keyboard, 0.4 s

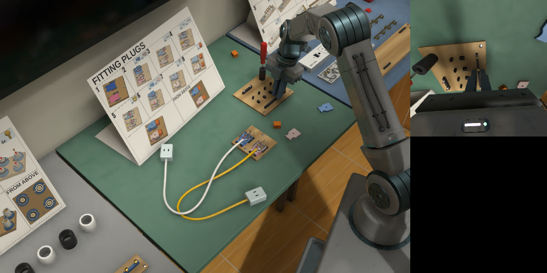R 207 1139 1154, -15 98 -15, 71 0 -70, 9. Base. Camera 1932, -2 76 65, 100 2 0

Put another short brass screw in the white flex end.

> f1 x3
